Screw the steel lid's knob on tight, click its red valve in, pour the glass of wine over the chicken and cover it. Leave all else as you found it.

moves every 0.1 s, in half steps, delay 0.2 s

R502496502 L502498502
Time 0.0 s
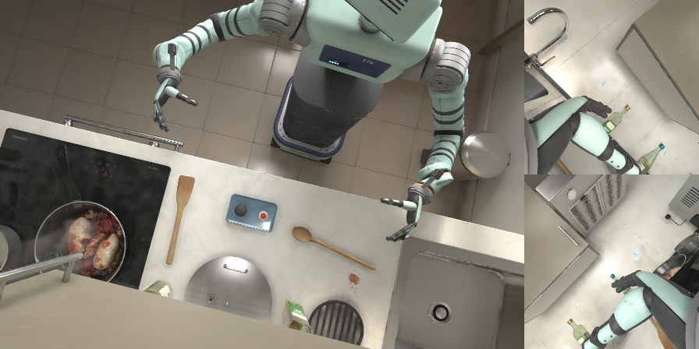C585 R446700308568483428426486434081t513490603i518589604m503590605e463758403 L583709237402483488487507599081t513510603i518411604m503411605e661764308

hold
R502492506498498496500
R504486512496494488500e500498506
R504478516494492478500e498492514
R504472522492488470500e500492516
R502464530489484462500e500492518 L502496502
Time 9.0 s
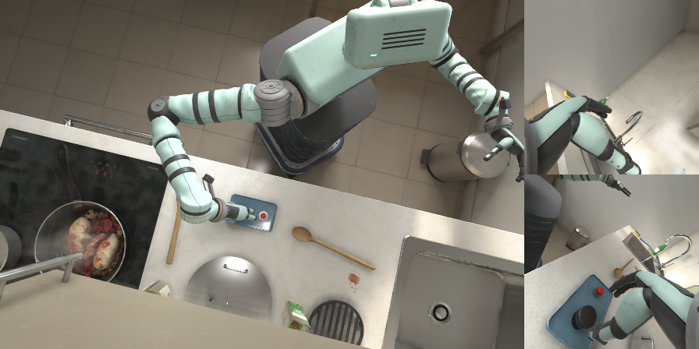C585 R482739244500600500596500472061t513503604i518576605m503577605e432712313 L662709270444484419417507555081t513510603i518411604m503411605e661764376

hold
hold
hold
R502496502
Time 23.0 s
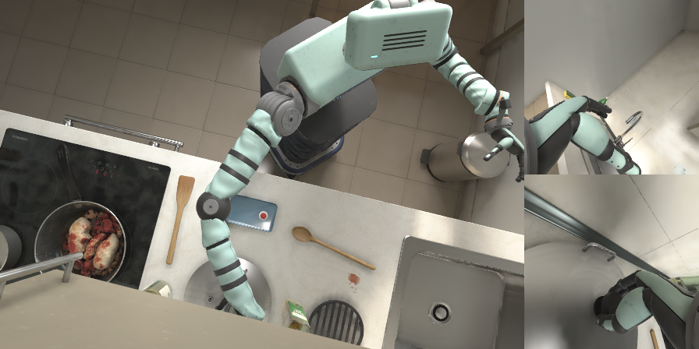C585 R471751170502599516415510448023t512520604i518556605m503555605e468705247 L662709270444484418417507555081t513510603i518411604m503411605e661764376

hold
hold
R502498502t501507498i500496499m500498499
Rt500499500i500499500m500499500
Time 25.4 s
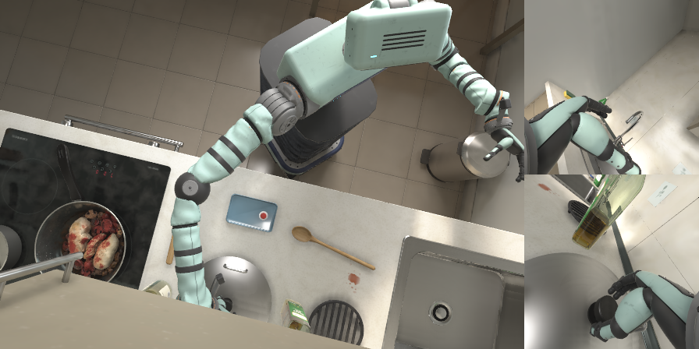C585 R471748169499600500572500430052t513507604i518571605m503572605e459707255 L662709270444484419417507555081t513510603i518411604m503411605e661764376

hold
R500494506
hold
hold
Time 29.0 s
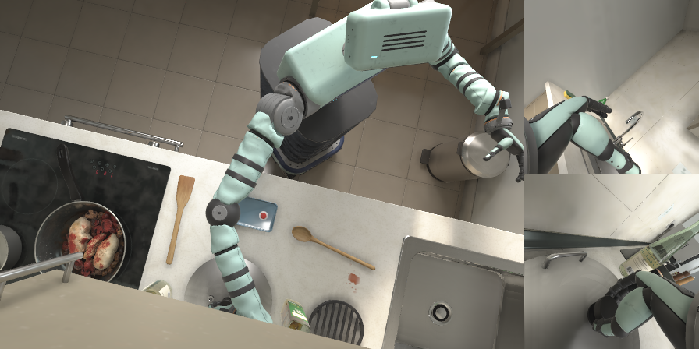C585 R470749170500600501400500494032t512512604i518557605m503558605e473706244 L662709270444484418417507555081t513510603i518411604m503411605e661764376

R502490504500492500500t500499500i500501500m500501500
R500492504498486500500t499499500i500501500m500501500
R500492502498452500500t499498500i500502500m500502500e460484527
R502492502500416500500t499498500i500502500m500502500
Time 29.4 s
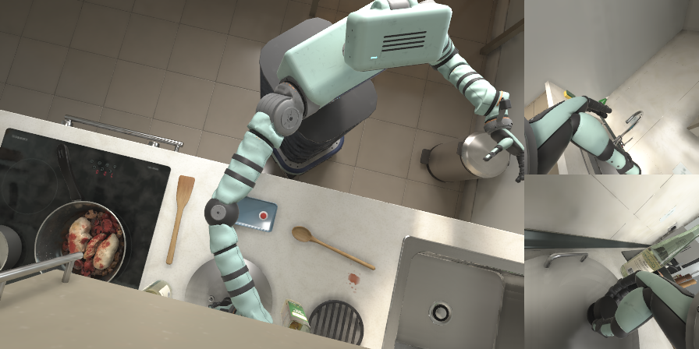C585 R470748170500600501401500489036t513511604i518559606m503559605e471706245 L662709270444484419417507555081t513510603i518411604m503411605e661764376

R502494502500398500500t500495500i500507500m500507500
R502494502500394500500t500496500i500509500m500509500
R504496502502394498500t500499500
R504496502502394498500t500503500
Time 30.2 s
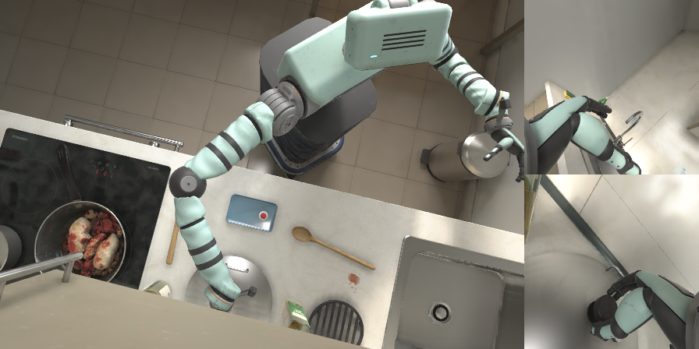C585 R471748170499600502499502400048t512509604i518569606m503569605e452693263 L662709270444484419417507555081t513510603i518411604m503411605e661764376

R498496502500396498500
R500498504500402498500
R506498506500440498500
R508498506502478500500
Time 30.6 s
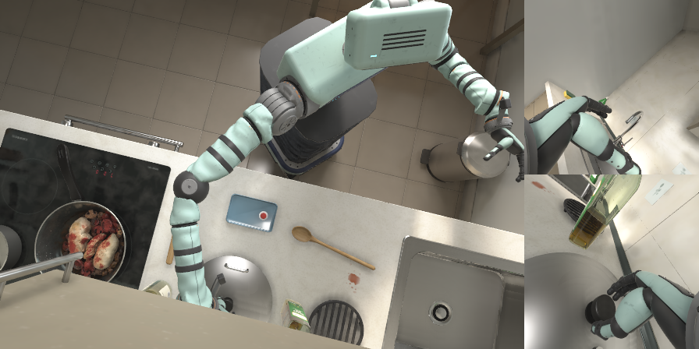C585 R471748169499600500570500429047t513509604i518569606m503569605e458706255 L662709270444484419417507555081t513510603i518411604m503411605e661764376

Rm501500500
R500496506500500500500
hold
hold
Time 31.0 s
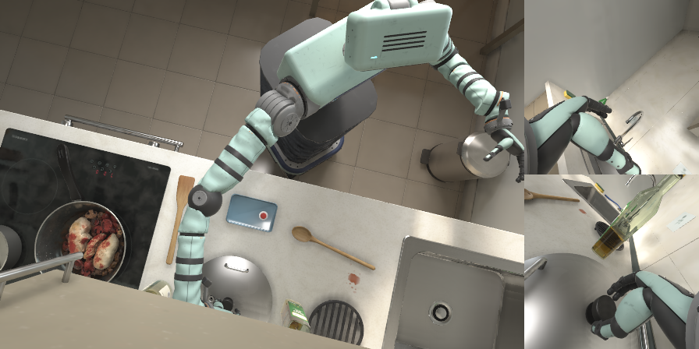C585 R471748170500600500582500443047t513509604i518569606m503569605e461708253 L663709270444484419417507555081t513510603i518411604m503411605e661764376

R502496502500504500500t500503500i499497500m500497500
R502496502500506500500t500505500i499495500m500495500
R500496504500506500500t500505500m500495500
R500494504500506500500t501500500i500495500m500495500
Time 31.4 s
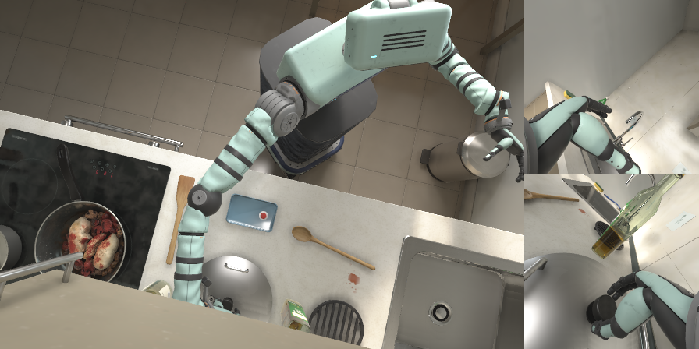C585 R471748170500600500581500442045t513511604i518567606m504568605e460708253 L662709270444484419417507555081t513510603i518411604m503411605e661764376

R502494504500506500500t500499500i500494500m500495500
R502496504498510500500i500494500m500495500
R500496502498520500500i500494500m500495500
R500496502500536500500i500499500m500495500
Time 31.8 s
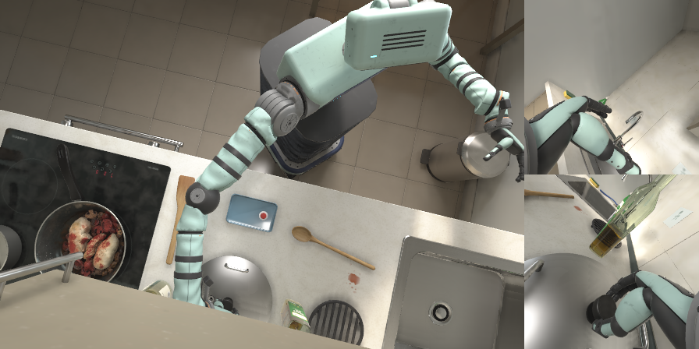C585 R471748170500600500578500437038t513511604i517561606m504561605e458707255 L662709270444484419417507555081t513510603i518411604m503411605e661764376

R498496502500566500500m500494500e469448536 Le500500496
R498498502500592500500t501506500i500495499m500499499
R500500504498600500500t501515498i500489497m500497498
R500500506498600500500t502522496i500485496m500494497
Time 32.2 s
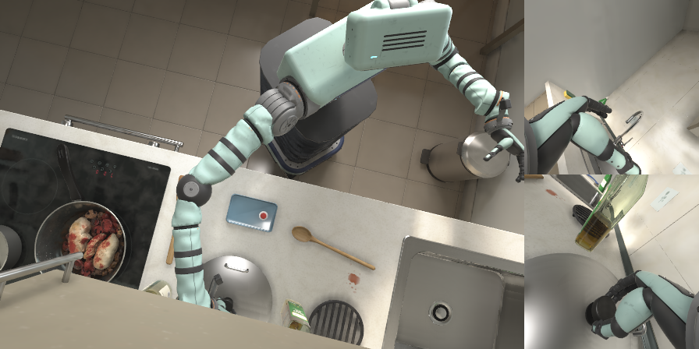C585 R471748169499600501547501412036t512510604i518560606m504557606e453696262 L662709270444484419417507555081t513510603i518411604m503411605e661764376

R500500504500604500500t503521496m500492497
R498500500498606500500
R498498500496608502500
R498498502498608502500t505521496
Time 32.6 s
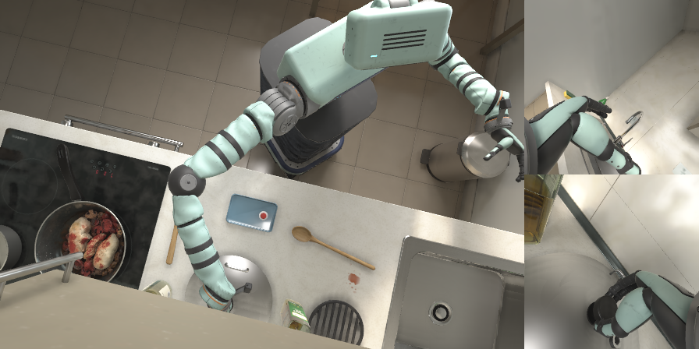C585 R471748170500600502471502404032t510513604i519558605m504558605e454694261 L662709270444483419417507555081t513510603i518411604m503411605e661764376

R498500500498608502500i498486496
R500500500500606502500
R500500502500606502500
R502500504500602502500
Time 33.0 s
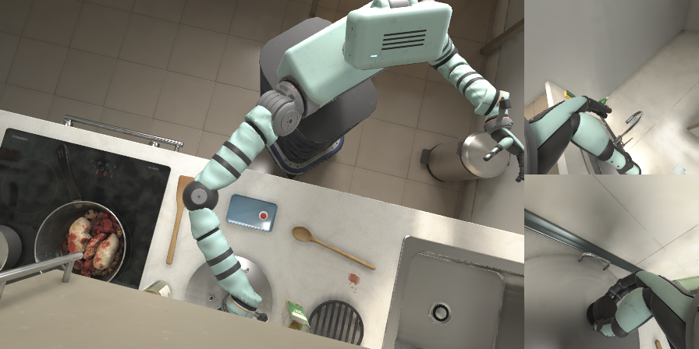C585 R470748170501600500410501456032t511512604i518557605m504557605e466704249 L662709270444483418417507555081t513510603i518411604m503411605e661764376

R502498504502566504500
R504498502
R502498502500504502500
hold
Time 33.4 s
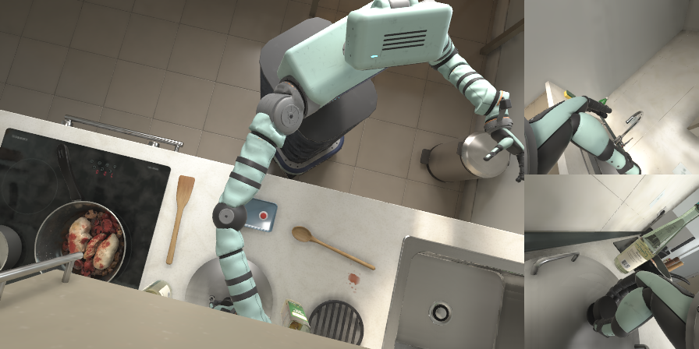C585 R470748170501600501401501514032t511513604i517557605m503557605e479706241 L663709270444484418417507555081t513510603i518411604m503411605e661764376

Rt504517497i500489497m500495499
R502496502500496500500t501506499i500496499m500498499
R500494502500494500500t500499500i500501500m500501500
R500494502500494500500
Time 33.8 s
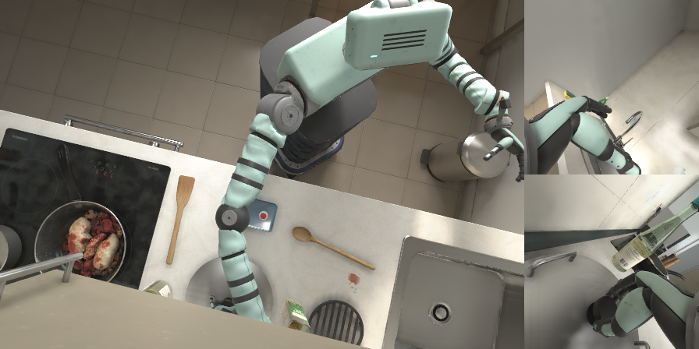C585 R470748170500600500401500514033t512513604i518558606m503558605e479706241 L662709271444483419417507555081t513510603i518411604m503411605e661764376

R500494502500490500500t500498500i500501500m500502500
R500494502500460500500t500498500i500502500m500502500
R502494502500424500500t500496500i500506500m500506500
R500494504500406500500t500495500i500510500m500509500
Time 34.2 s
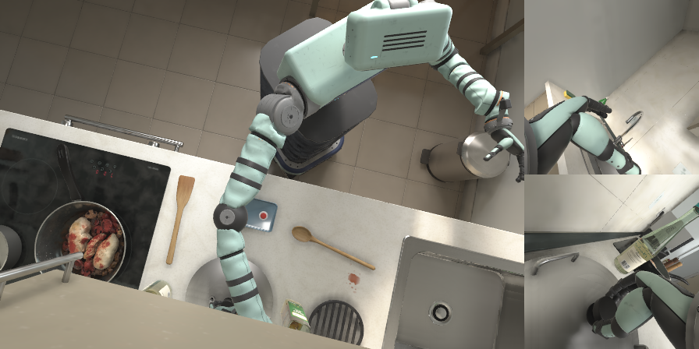C585 R470748169500600500400500504037t512510604i518560606m503560605e474706243 L663709270444484419417507555081t513510603i518411604m503411605e661764376

R500496502500404500500t501498500i500508500
R504496502500404498500t501502500
R504494502500402498500
R504494502500402498500
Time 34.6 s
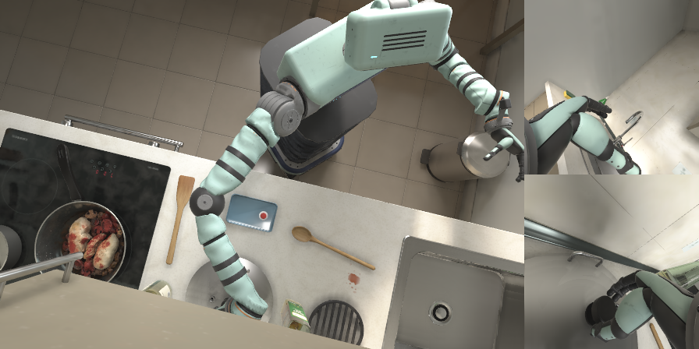C585 R470748169499600501421500439050t512506604i518569606m503568605e459700255 L662708271444484419417507555081t513510603i518411604m503411605e661764376

R504494502500404498500
R502494502500404498500
R500494502500404498500e494494508
R500496502500404498500
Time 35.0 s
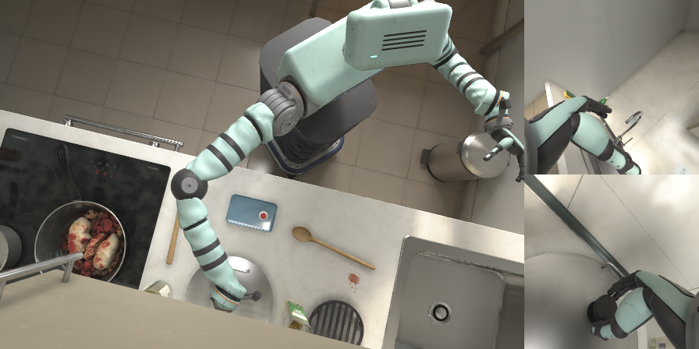C585 R471748170499600501484501401048t512509604i518569606m503569605e452693263 L662709270444483419417507555081t513510603i518411604m503411605e661764376

R500494502500404498500
R500496502500404496500
R500498504500408496500
R502498506500440498500
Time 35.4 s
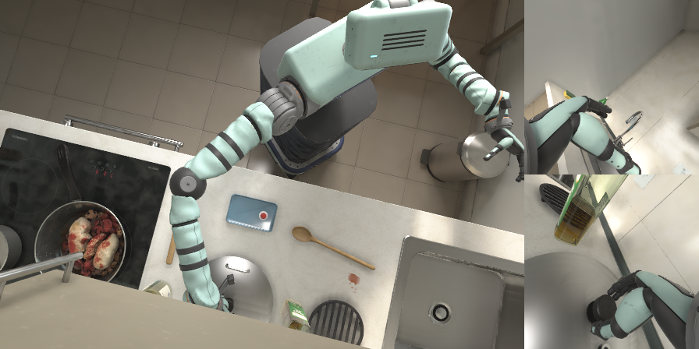C585 R471748170498600501555501416048t512509604i518570606m503569605e455702259 L662709270444484419417507555081t513510603i518411604m503411605e661764376

R506498506500478500500
hold
R500494506
Rt500503500i500499500m500498500
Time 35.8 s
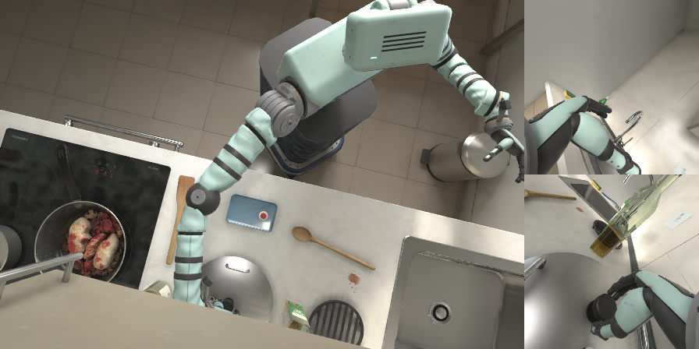C585 R472748170500600500581500441048t512509604i518570606m503569605e460707254 L662709270444484418417507555081t513510603i518411604m503411605e661764376

R500496502500504500500t500506500i500496500m500495500
R502496502500506500500m500495500
R502496502500506500500t500505500i500495500m500495500
R500496504500506500500t500499500i500495500m500495500
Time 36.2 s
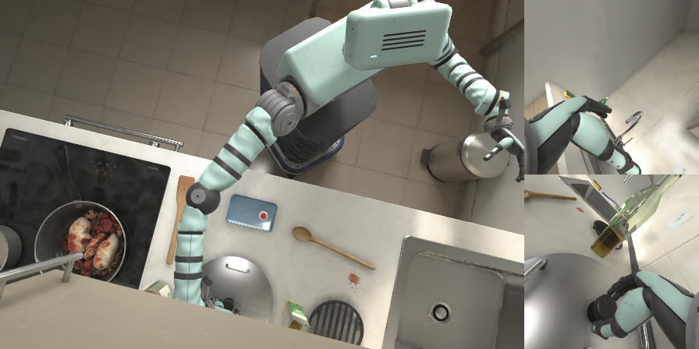C585 R472748170500600500580500440042t512512604i518567606m503566605e459707254 L662709270444484419417507555081t513510603i518411604m503411605e661764376

R502496504500508500500i500494500m500495500
R502496502500508500500i500494500m500495500
R500496502500518500500i500493500m500499500
R498496502500534500500t501507499i500495498m500498499
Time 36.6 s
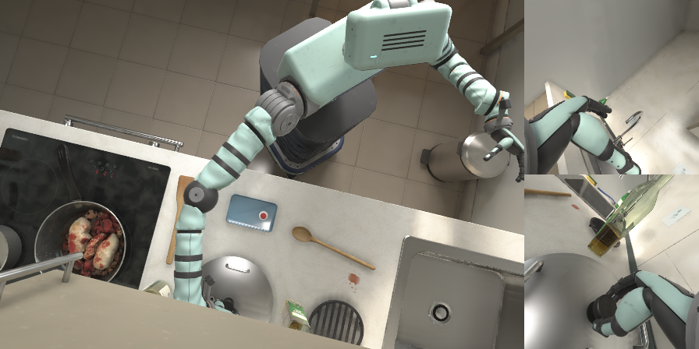C585 R472748170500600500576500435037t512512604i518562606m503561605e458706255 L662709270444484419417507555081t513510603i518411604m503411605e661764376

R496498504498562500500t501516498i500491497m500496498
R496498504498590500500t502522496i499487496m500494498
R498498504500600500500
R500500504500600500500t502520496i499485496m501492498
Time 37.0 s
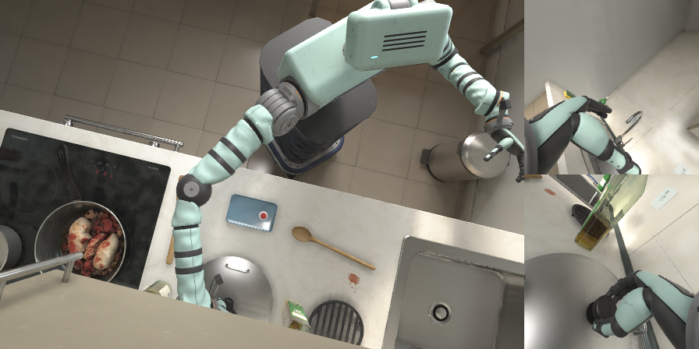C585 R471748169499600501547501412033t512514604i518560605m503559605e452697262 L662709270444484419417507555081t513510603i518411604m503411605e661764376

R500502502498602500500
R498502502498604500500
R496500502498606500500t504520496
R496500504498606502500
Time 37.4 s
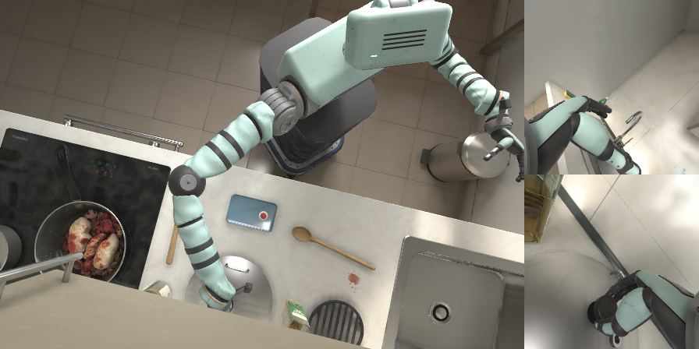C585 R471748170500600501472501404032t511515604i518559605m504559605e454694261 L663709270444483419417507555081t513510603i518411604m503411605e661764376

R498502504498606502500
R498502504500606502500
R500500504502606502500
R502500506502602504500
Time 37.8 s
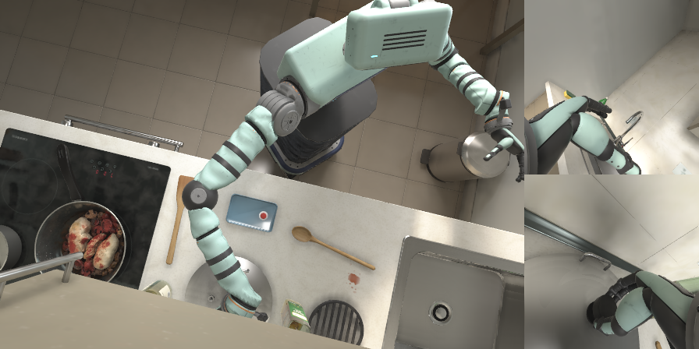C585 R470748170502600500411501455032t512514605i519559605m504559605e465703249 L663709270444483418417507555081t513510603i518411604m503411605e661764376

R502500506500568504500
R502500504500526504500
R502500504500506502500
hold
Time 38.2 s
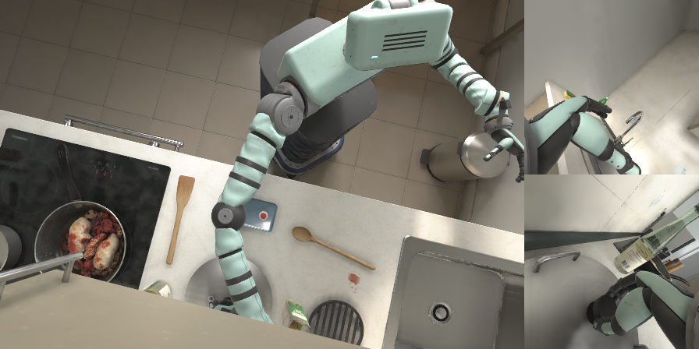C585 R470748170500600500401500513032t512514605i519559605m504559605e478706241 L663709270444484418417507555081t513510603i518411604m503411605e661764376

Rt502518496i499488497m500494498
R502498504500498500500t501508499i499495499m500498499
R502496504500494500500t500499500i500501500m500501500
R500496502500492500500
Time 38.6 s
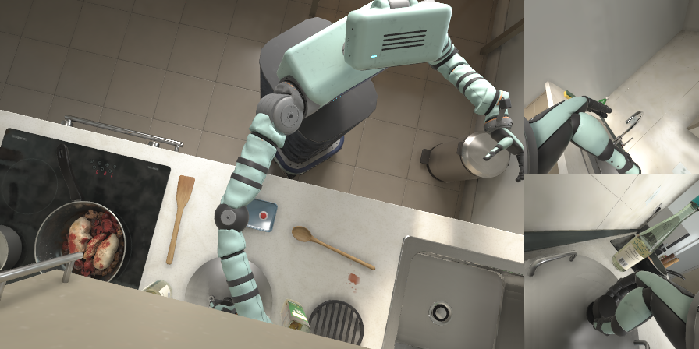C585 R470748170500600500401500514032t512514605i519559605m504559605e478706241 L662709270444484419417507555081t513510603i518411604m503411605e661764376

R500496502500490500500t500498500i500501500m500501500
R500496502500464500500t500498500i500502500m500502500
R500496502500428500500t500496500i500505500m500505500
R500496502500408500500t500495500i500508500m500509500
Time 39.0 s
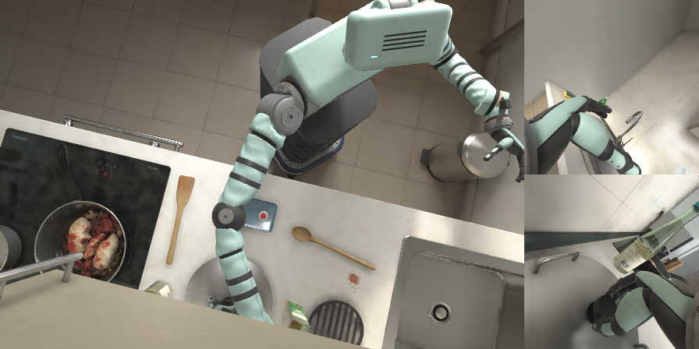C585 R470748170500600500400500505037t513512605i519562606m504561605e474706243 L662709270444484419417507555081t513510603i518411604m503411605e661764376

R502494502500404500500t500497500i499506500m500507500e431466557
R502494502500404500500t501500500
R504496502502404498500t500501500m500501500
R504494502502402498500
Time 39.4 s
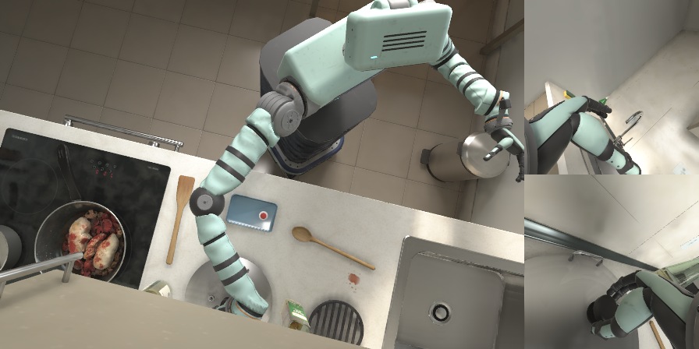C585 R471749170499600500420500440048t512508605i518569606m504569605e459699255 L662709270444484419417507555081t513510603i518411604m503411605e661765376

R502494502500402498500t500501500
R502494502500404496500
R500494502500404496500
R500494502498404498500
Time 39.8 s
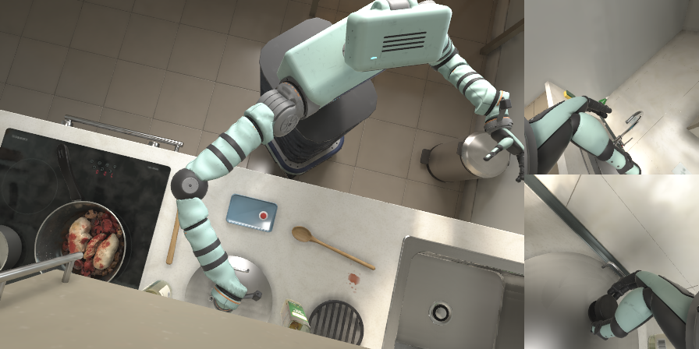C585 R471749170499600502483501402048t513509605i518569606m504569605e453691263 L662709270444483419417507555081t513510603i518411604m503411605e661765376

R500496502498406498500
R498496502500406498500
R498496502500406498500
R502498504500436498500
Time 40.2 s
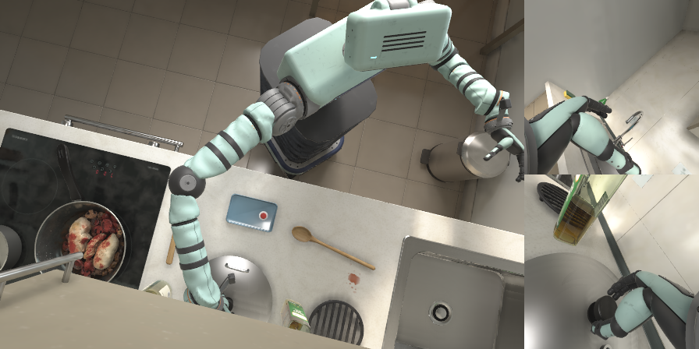C585 R471748170499600500553501415047t513509605i518569606m504569605e454701260 L662709270444484419417507555081t513510603i518411604m503411605e661765376

R506500506502476498500
R502496506502496500500
hold
Rt500502500i500498500m500498500
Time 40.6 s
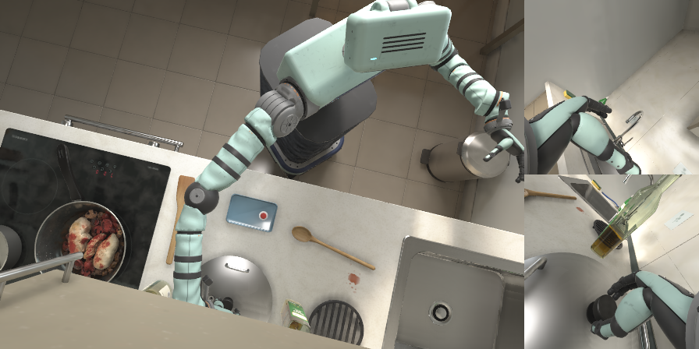C585 R472748170500600500581500441047t513509605i518569606m504569605e459707254 L662709270444484418417507555081t513510603i518411604m503411605e661765376

R500498502500504500500t500505500i500495500m500495500
R502498502500506500500m500495500
R502496504500506500500t500504500i500495500m500495500
R502494504500506500500t500499500i500494500m500495500
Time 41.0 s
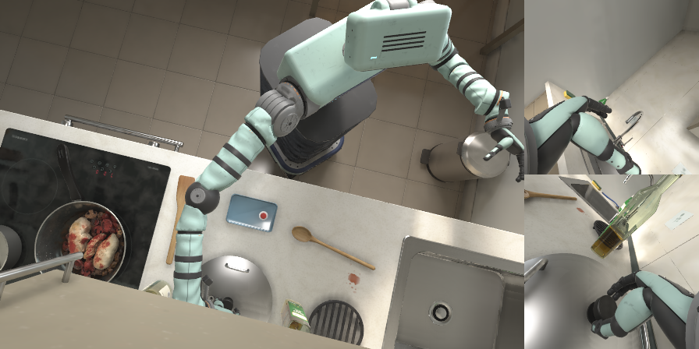C585 R471748170500600500580500440042t513512605i518566606m504566605e459707254 L662709270444484419417507555081t513510603i518411604m503411605e661765376

R500494504500506500500t500499500i500494500m500495500
R500496502500508500500i500494500m500495500
R500496502500518500500t500501500i500498500m500499500
R500496504498532500500t501508499i500495499m500498499
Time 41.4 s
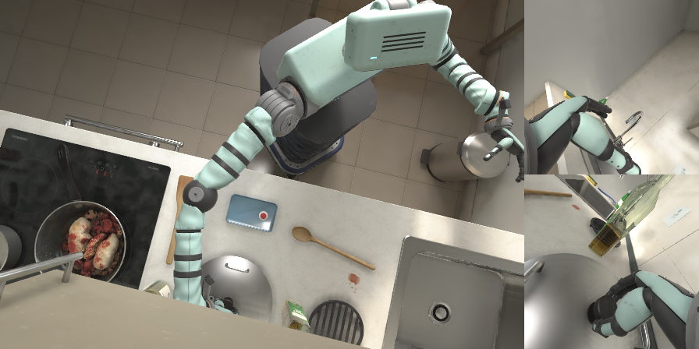C585 R472748170500600500577500436037t512511605i518561606m504561606e458706256 L662709270444484419417507555081t513510603i518411604m503411605e661765376

R498496504498558502500t501517497i500491497m500497498
R498498502500586500500t502522496i499486496m500494498
R498500502500600500500
R500500504500602500500t503521496i499485496m500492498
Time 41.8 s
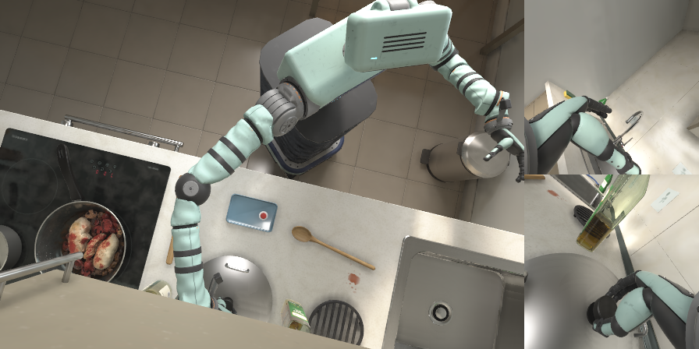C585 R471748170499600501549501413033t512514604i518559605m504560605e452697262 L662708270444484419417507555081t513510603i518411604m503411605e661765376

R498502504498602500500
R496502502498604500500
R496500502498606500500
R498500502498606502500
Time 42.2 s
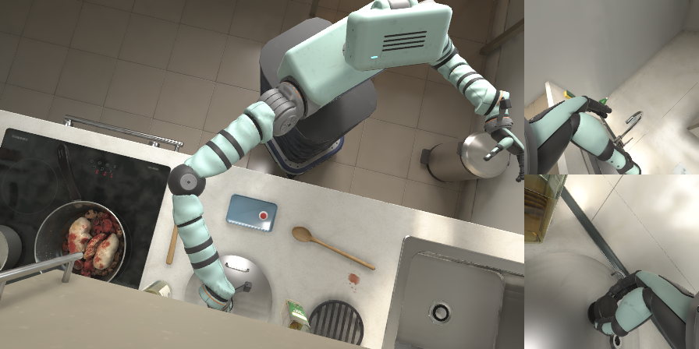C585 R471749170500600501474502404032t512515604i518559605m503560605e454693261 L663709270444483418417507555081t513510603i518411604m503411605e661765376

R498502504498606504500
R498502504500606502500
R500500504500606502500e583530437
R500500506500604502500
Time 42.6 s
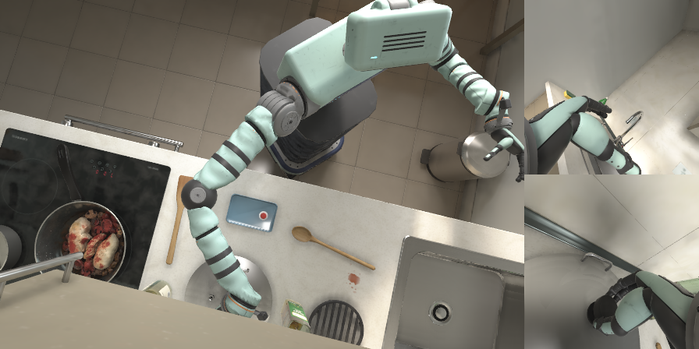C585 R470749170501600500412501453032t513514605i518559605m503559605e464703250 L663709270444484418417507555081t513510603i518411604m503411605e661765376

R502500506502572502500
R504500504502530504500
R502500504
hold
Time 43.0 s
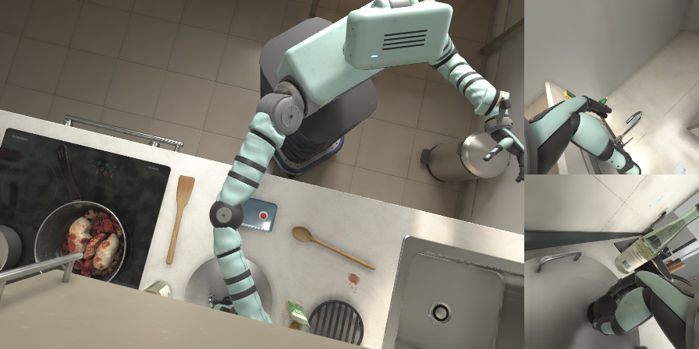C585 R470749171501600500401501513032t513514605i518559605m503559605e478705241 L662709270444484418417507555081t513510603i518411604m503411605e661764376

Rt501519496i499486496m500494498
R502498504500498500500t500509499i499494499m500497500
R502494502500494500500t500499500i500501500m500501500
R502494502500492500500
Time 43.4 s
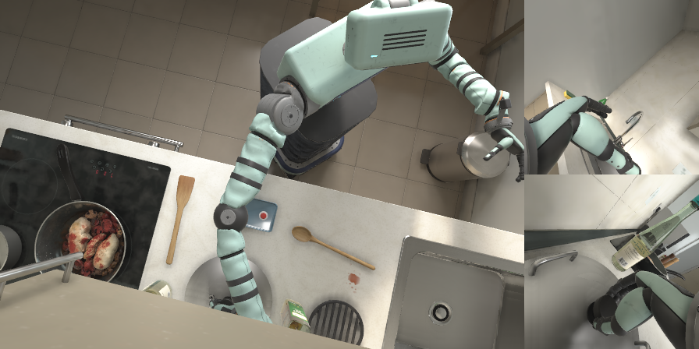C585 R470748171500600500401500514032t513514605i518559605m503559605e478705241 L662709270444484419417507555081t513510603i518411604m503411605e661764376

R502496504500492500500t500498500i500501500m500501500
R500496504500466500500t500498500i500501500m500502500
R500494502500430500500t500496500i500503500m500504500
R500494502500410500500t500495500i500509500m500509500
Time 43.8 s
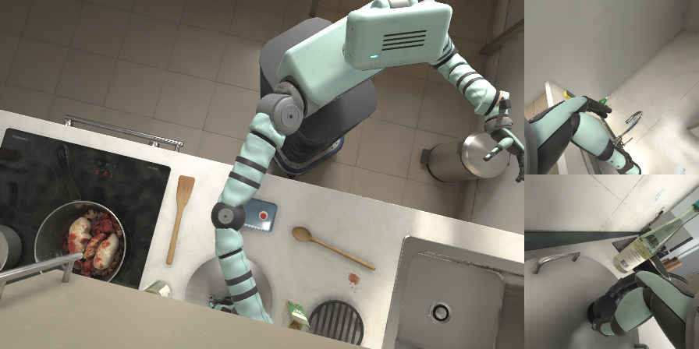C585 R470748171500600500400500506037t513512605i518561606m503561605e474705244 L662709270444484419417507555081t513510603i518411604m503411605e661764376

R502494502500404500500t500497500i500508500m500507500
R502496502500404498500t499500500i500505500
R502496502500404498500t500501500
R504494500500404498500
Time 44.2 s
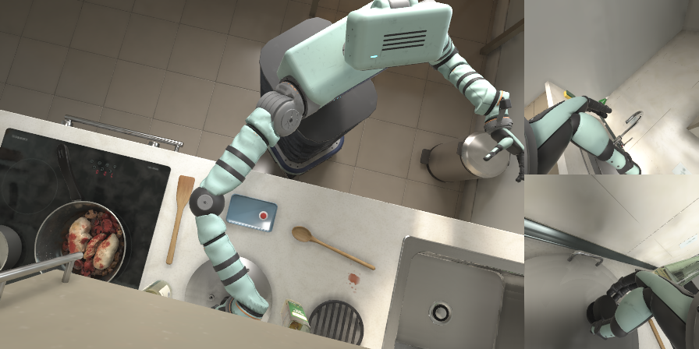C585 R471748170499600500419500441049t513508605i518569606m503569605e458699255 L662708270444484419417507555081t513510603i518411604m503411605e661764376

R504494502500402498500t500501500
R502496502500402498500
R500494502500404498500i500499500
R498494502500406498500
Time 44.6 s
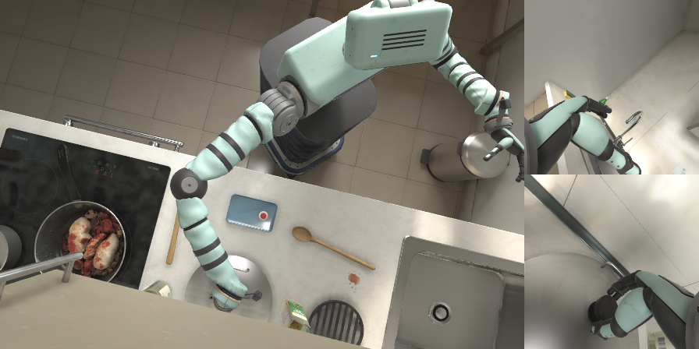C585 R471749171499600501481501402048t513509605i518570606m503569605e452691263 L662709270444484419417507555081t513510603i518411604m503411605e661764376

R500494502500406498500
R500496502500404498500
R498498502500404498500
R502498504500432498500
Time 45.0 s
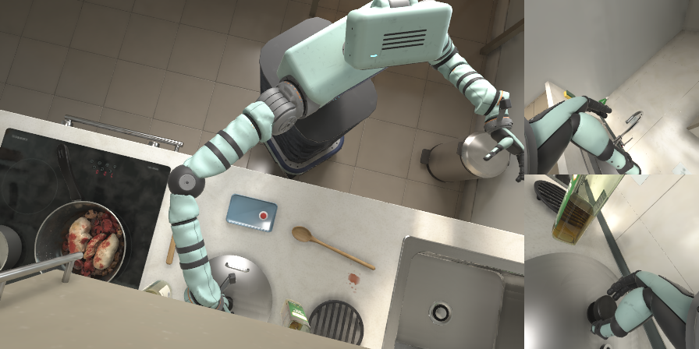C585 R471748171498600501551501414047t513509605i518569606m503569605e453701260 L662709270444484419417507555081t513510603i518411604m503411605e661764376

R506498504500472498500
hold
hold
hold
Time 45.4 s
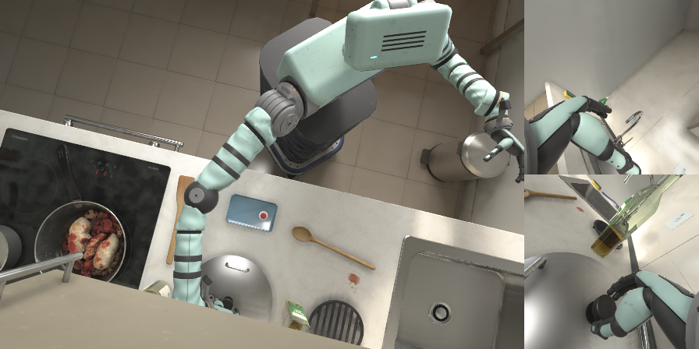C585 R472748170500600499581500441047t513509605i518569606m503569605e459707254 L662709270444484418417507555081t513510603i518411604m503411605e661764376

hold
R500498502500504500500t500504500i500496500m500496500
R500496504500506500500t500505500i500495500m500495500
R500494506500506500500m500495500
